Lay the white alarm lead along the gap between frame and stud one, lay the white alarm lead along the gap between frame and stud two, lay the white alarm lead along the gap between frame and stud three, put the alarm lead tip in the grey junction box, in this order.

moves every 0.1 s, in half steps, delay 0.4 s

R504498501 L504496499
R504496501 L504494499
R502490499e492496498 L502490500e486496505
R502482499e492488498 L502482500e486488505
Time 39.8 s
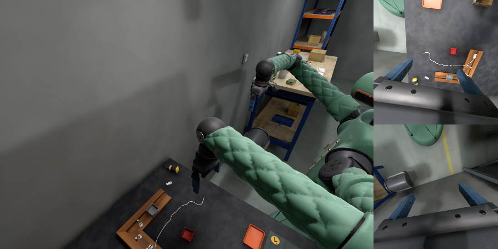C536 R597636478500600500433500426110e682601569 L517640355500600500433500426110e594584254

R504474501e492482498 L504474501e486480505
R504470501e494476500 L504468499e486474505
R504462501e492468498 L504462499e486468505
R504456499e492464498 L504456501e486464505
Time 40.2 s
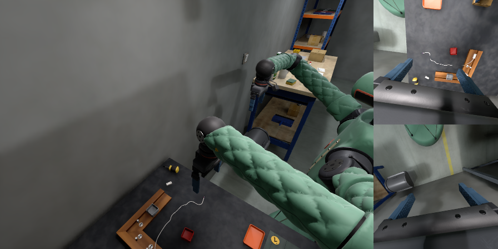C536 R597635478500600500433500426110e682600569 L517639355500600500433500426110e594583254

R502450499e492462498 L504450501e486462505
R502444500e493456496 L502442500e488458505
R504450501e492460498 L502450499e488460505
R504458499e492464498 L504456499e486464505
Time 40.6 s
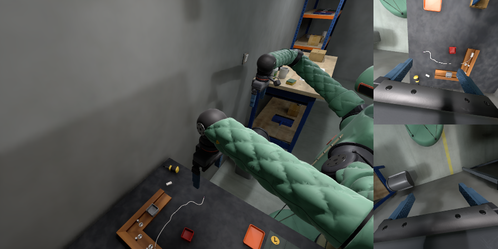C536 R597628478500600500433500426110e682594569 L517632355500600500433500426110e594577254

R502458500e492464498 L504456501e486464505
R504456501e492464498 L502456500e486464505
R504460499e492466498 L502458500e486464505
R504458499e492466498 L504458499e486464505
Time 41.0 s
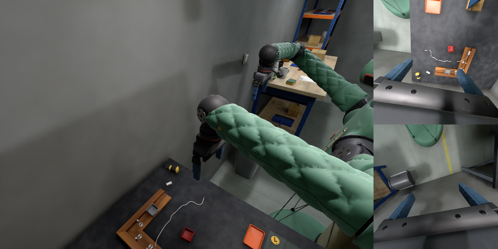C536 R597617478500600500433500426110e682584569 L517621354500600500433500426110e594567254

R504458501e492466498 L504458499e486464505
R504460501e492464498 L504458501e486464505
R504458501e492464498 L504456501e486464505
R502456500e492464498 L504456499e486464505
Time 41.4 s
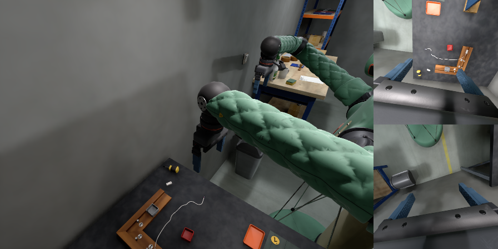C536 R597608478500600500433500426110e682575569 L517612355500600500433500426110e594559254

R502458499e492466498 L504458499e486464505
R504460499e492466498 L502458500e486464505
R504460499e492468498 L502460500e484466506
R504458501e492466498 L504458501e486466505
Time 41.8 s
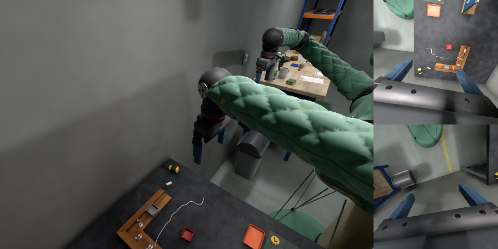C536 R597599478500600500433500426110e682566569 L517603355500600500433500426110e594550254

R504464501e492468500 L504462499e486466505
R504460501e492466500 L504458499e486464505
R504458499e492464498 L504456501e484464504
R504458499e492464498 L504458501e484464504
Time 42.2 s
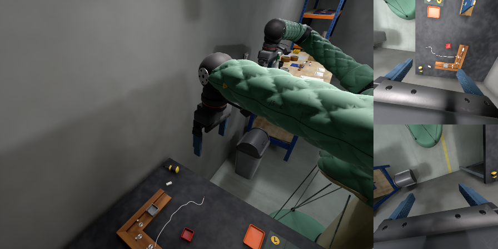C536 R597591478500600500433500426110e682558569 L517595355500600500433500426110e594541254

R504456501e492464498 L504456499e486464505
R504458501e492466498 L504456499e486464505
R504458499e490466498 L504456501e486466507
R504458499e490466498 L504458501e484466506
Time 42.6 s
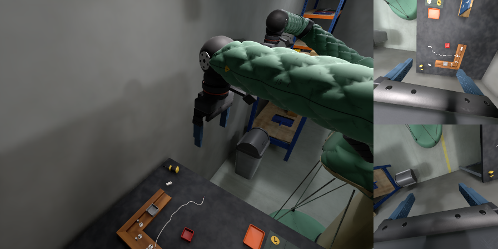C536 R597583478500600500433500426110e682549569 L517586355500600500433500426110e594533254

R504458501e490466498 L504458499e484464504
R504460501e492466500 L504460499e484464504
R504456501e492462498 L504456501e484460506
R504456499e490462498 L504454501e484462506
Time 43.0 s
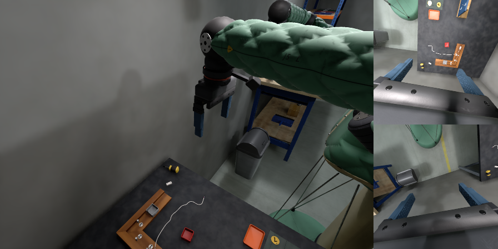C536 R597573478500600500433500426110e682540569 L517577355500600500433500426110e594524254

R504456499e490464498 L504454499e486464507
R504458501e490466498 L504456499e486464505
R504460501e490466498 L504458499e484464506
R504460499e490464498 L504458501e484464506
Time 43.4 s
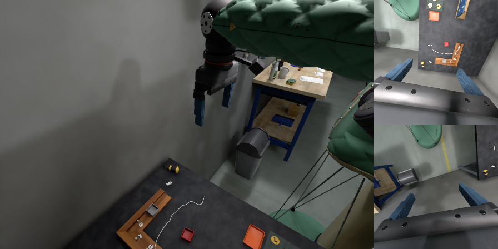C536 R597565478500600500433500426110e682531569 L517569355500600500433500426110e594515254

R504460499e490464498 L504458501e484464506
R504464501e490468500 L504464499e484466504
R504472501e490474500 L504472499e483470504
R504478499e490482500 L504478501e484480506
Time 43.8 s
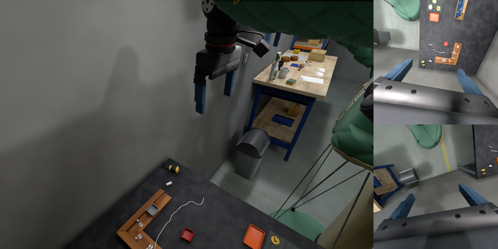C536 R597556478500600500433500426110e682523569 L517560355500600500433500426110e594506254

R504486499e490494498 L504486501e484492506
hold
hold
hold
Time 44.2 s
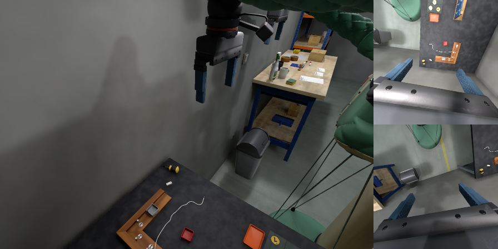C536 R597549478500600500433500426110e682515569 L517553355500600500433500426110e594498254

R504496501
hold
L504498501500504500497
L501502504500514500500
L498508508500526500491
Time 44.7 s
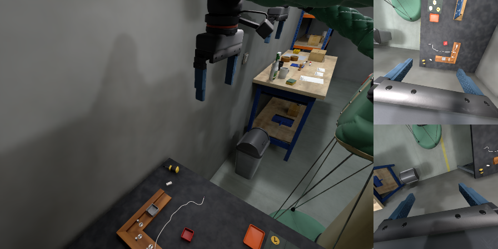C536 R597549478500600500433500426110e682513569 L516553355500600500433500426110e594496254

L493514513500542502500
L487522517500556502492
L485530519500564500500
L484540521500568500493
L486552523500570500500
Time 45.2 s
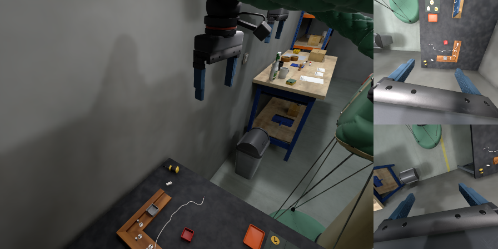C536 R597549478500600500433500426110e682513569 L516554356501600500425500434101e592499254

L488566522500566500494
L489588518500558502500
L492604515500548502497
L495612511500538500500
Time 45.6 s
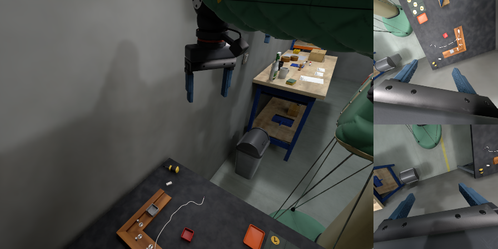C536 R596549478500600500433500426110e682513569 L512561360500600500403500475086e582511254

L496616509500530500497
L496616507500526502500
L496616507500526502500
L496612507502524500500
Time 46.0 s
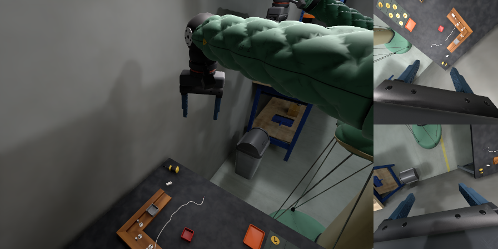C536 R597549478500600500433500426110e682513569 L508581364500600500402500520077e574522255

L496616507502526500495
L498612508500526502500
L498614508500524502497
L496618507500524502500
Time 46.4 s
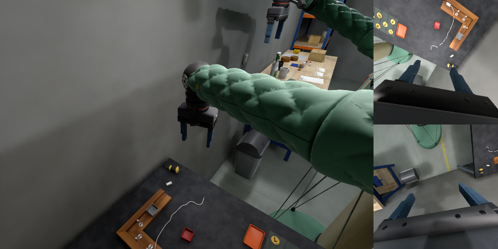C536 R597549478500600500433500426110e682513569 L507607366500600499409500541074e568529257

L496616507500526502497
L496614507500526500500
L496610507502524500500
L498604508501522502500
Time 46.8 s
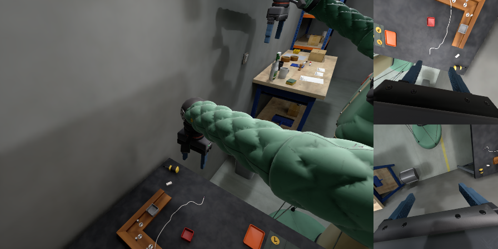C536 R597549478500600500433500426110e682513569 L505634368500600500418500558066e561539261

L499588506500518502497
L499564504500514502500
L501540502500510502500
L501516502
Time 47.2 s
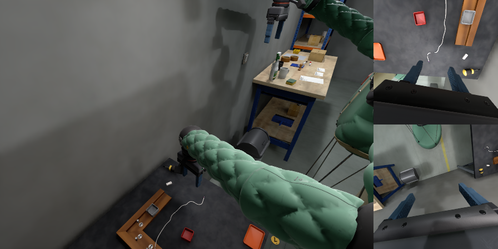C536 R596549478500600500433500426110e682513569 L503661369501600500431500573063e554555265

hold
hold
hold
hold
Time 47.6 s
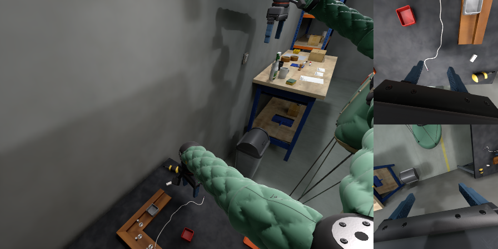C536 R596549478500600500433500426110e683513569 L503677370500600500440500580060e552566267

hold
L504494499
L504492499
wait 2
L502500500500500500462
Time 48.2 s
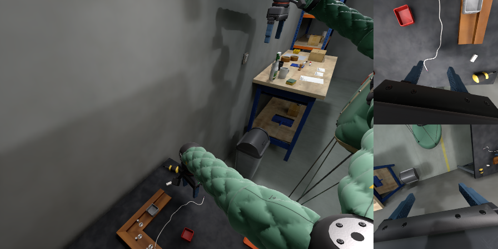C536 R597549478500600500433500426110e682513569 L502678371500600500441500580060e552566268

L500518498
L499538498
L495560497
L493572496
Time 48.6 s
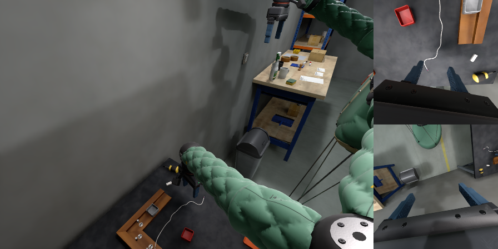C536 R597549478500600500433500426110e682513569 L503677370500600500440500580060e552566267

L497564497
L499546498
L502534499
L504524501
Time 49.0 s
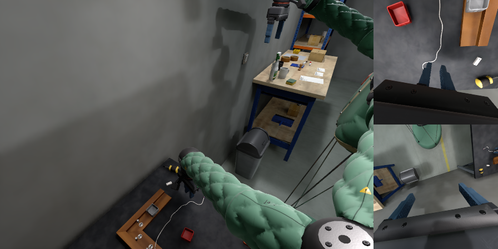C536 R597548478500600500433500426110e682513569 L501686370500600500441500580022e551572269

L502512500
hold
hold
hold
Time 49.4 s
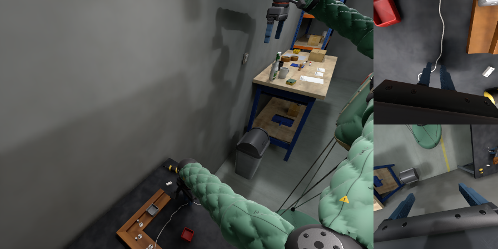C536 R596549478500600500433500426110e683513569 L501698370500600500441500580022e551580271

L502500499500502500478
hold
hold
hold
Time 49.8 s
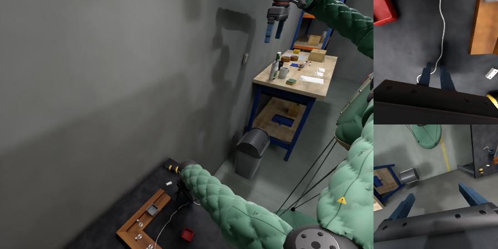C536 R597548478500600500433500426110e682513569 L501700370500600500441500580022e550581272

hold
hold
L499488506501496502500
L494466517505490503500
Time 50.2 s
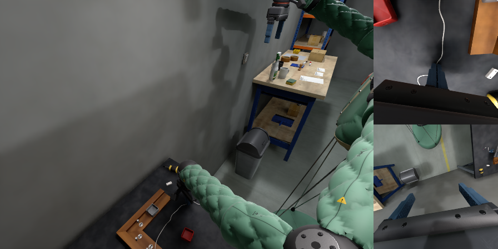C536 R597549478500600500433500426110e682513569 L501700370500600500441500581000e550581272

L479440526509486506500
L459422531510482509500
L438416532510480511500
L424422524510480511500
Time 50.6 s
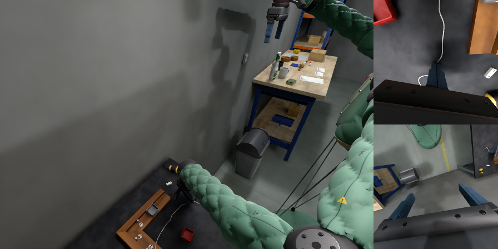C536 R596549478500600500433500426110e682513569 L500698371499600501439499580000e550581272

L412434513510480509500
L404444505508480510500
L404454497508482510500
L408464489506484510500
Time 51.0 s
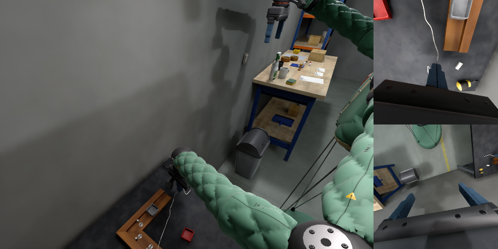C536 R597548478500600500433500426110e683513569 L489683377492599507429489570000e550576271

L421472486504488507500
L437480486504490507500
L464488489
L487492495
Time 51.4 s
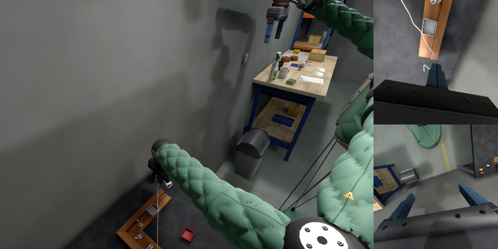C536 R596549478500600500433500426110e682513569 L468672377484598512421480558000e548578273

L500494500
hold
hold
hold
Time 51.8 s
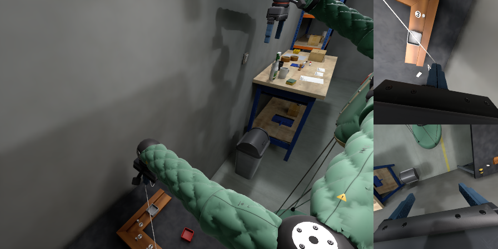C536 R597548478500600500433500426110e683513569 L455669375480597513419476553000e547580275

hold
hold
hold
hold
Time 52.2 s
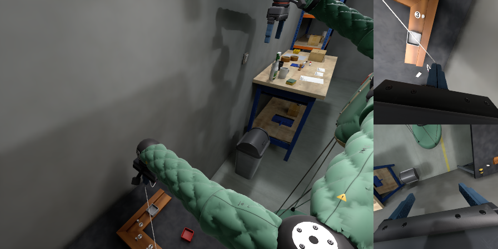C536 R597548478500600500433500426110e683513569 L455669375480597513419476553000e547580275

hold
L482496491503500505500
L455496481506500510500
L434496467509502515500
